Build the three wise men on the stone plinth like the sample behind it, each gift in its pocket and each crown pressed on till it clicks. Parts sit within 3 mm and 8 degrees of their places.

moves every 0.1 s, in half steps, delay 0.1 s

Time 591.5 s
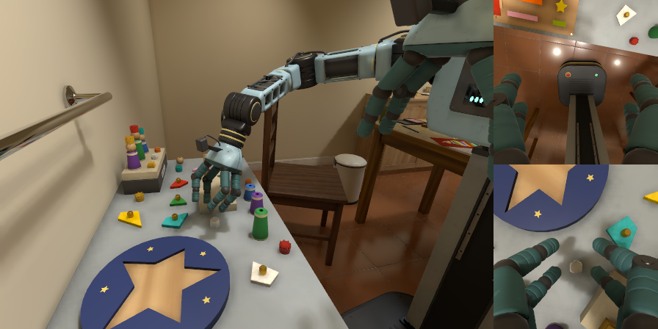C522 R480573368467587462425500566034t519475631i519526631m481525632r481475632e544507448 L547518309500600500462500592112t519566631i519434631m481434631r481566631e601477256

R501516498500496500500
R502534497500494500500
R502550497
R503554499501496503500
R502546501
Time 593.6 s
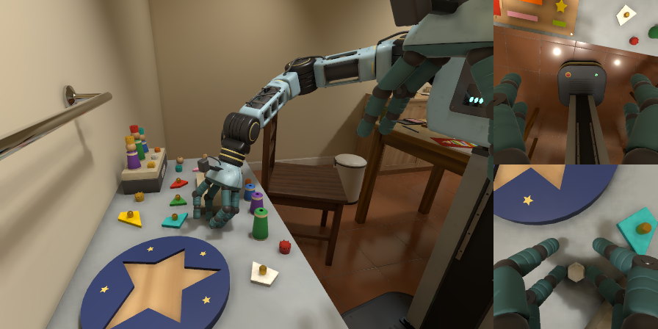C522 R481584368468587461423500564034t519475631i519526631m481518633r481482633e544510445 L547518309500600500462500592112t519566631i519434631m481434631r481566631e601477256

Rm500495499r500505499
Rm500495499
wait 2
R501472498
R502442501r500505499
R501404505500502500500
R504380514499506502500
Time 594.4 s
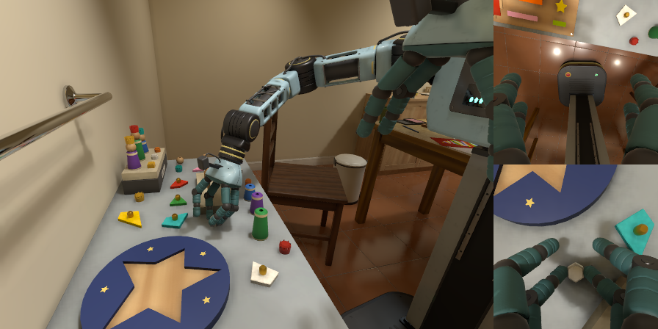C522 R480583368468587461423500564034t519475631i519526631m481516633r481483633e544509446 L547518309500600500462500592112t519566631i519434631m481434631r481566631e601477256

R503366530499514502500
R503366546496520502500
R505374566496530502500
R504390584495536504500
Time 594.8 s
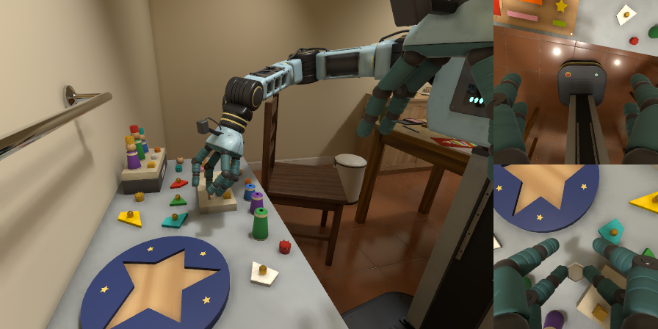C522 R480565371466586462425500567034t519475631i519526631m481516633r481483633e547503452 L547518309500600500462500592112t519566631i519434631m481434631r481566631e601477256

R506412596496544507500
R506436604496546507500
R508464609496548507500
R507492611496550507500
